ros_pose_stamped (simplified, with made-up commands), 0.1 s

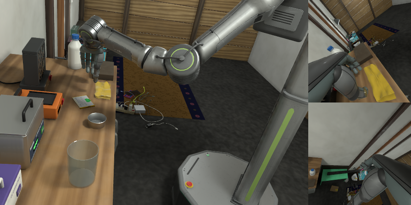R 674 -22 1725, 0 0 -100, 100 0 0, 114, tips 18 -13 147, 25 124 148, 5 125 149, -15 125 145, -33 123 122. L 634 477 875, 0 0 -100, -64 77 0, 57, tips 18 -19 148, 25 -94 150, 5 -92 149, -15 -93 145, -33 -95 130. Camera -11 1275 1365, 36 -79 -50, -85 -49 17
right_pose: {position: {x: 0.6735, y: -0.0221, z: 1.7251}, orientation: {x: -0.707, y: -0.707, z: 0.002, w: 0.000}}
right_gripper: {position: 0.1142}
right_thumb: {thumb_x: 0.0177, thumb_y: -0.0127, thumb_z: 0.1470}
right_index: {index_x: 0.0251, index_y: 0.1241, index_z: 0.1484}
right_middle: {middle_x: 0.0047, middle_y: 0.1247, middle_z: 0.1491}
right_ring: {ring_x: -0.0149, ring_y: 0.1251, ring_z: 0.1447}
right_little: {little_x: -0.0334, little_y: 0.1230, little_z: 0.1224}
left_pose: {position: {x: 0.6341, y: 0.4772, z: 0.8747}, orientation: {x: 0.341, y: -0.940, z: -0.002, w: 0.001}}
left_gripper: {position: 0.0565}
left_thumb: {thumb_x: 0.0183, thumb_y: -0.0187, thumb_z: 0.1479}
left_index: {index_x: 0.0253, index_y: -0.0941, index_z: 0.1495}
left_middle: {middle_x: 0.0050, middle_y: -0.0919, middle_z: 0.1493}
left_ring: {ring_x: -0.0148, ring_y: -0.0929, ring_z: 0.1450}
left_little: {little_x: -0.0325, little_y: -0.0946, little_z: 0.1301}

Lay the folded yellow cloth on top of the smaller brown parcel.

right_pose: {position: {x: 0.6736, y: -0.0220, z: 1.7251}, orientation: {x: -0.707, y: -0.707, z: 0.001, w: 0.000}}
right_thumb: {thumb_x: 0.0177, thumb_y: -0.0126, thumb_z: 0.1470}
left_pose: {position: {x: 0.6251, y: 0.4697, z: 0.8642}, orientation: {x: 0.338, y: -0.941, z: -0.001, w: 0.002}}
left_gripper: {position: 0.0501}
left_thumb: {thumb_x: 0.0183, thumb_y: -0.0207, thumb_z: 0.1479}
left_index: {index_x: 0.0253, index_y: -0.0891, index_z: 0.1495}
left_middle: {middle_x: 0.0049, middle_y: -0.0879, middle_z: 0.1493}
left_ring: {ring_x: -0.0148, ring_y: -0.0889, ring_z: 0.1450}
left_little: {little_x: -0.0325, little_y: -0.0916, little_z: 0.1301}
